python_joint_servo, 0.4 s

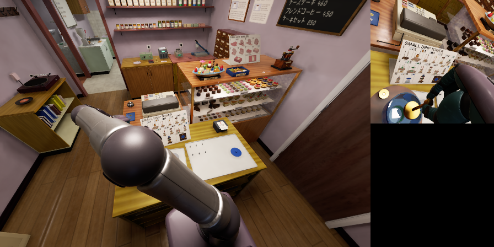R joints -62 35 -28 75 -22 63 81, 541 314 489, 0 0 -100, 84 -55 0, 2, tips 16 35 124, 17 58 126, 6 45 63, -10 43 56, -22 42 51. Torso joints 909. Base. Camera 20 132 978, 68 -22 -70, -30 -95 0
arm.servo_j([-1.075, 0.604, -0.491, 1.308, -0.381, 1.108, 1.409])
arm.gripper.move(0.002)
arm.move_thumb(0.016, 0.035, 0.124)
arm.move_index(0.017, 0.058, 0.126)
arm.move_middle(0.006, 0.045, 0.063)
arm.move_ring(-0.010, 0.043, 0.056)
arm.move_little(-0.022, 0.042, 0.051)
torso.move(0.909)
base.move(0.000, 0.000, 0.000)

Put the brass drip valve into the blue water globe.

arm.servo_j([-1.079, 0.620, -0.488, 1.319, -0.380, 1.085, 1.428])
arm.gripper.move(0.000)
arm.move_thumb(0.018, 0.051, 0.118)
arm.move_index(0.019, 0.042, 0.119)
arm.move_middle(0.006, 0.044, 0.063)
arm.move_ring(-0.010, 0.043, 0.055)
arm.move_little(-0.021, 0.041, 0.052)
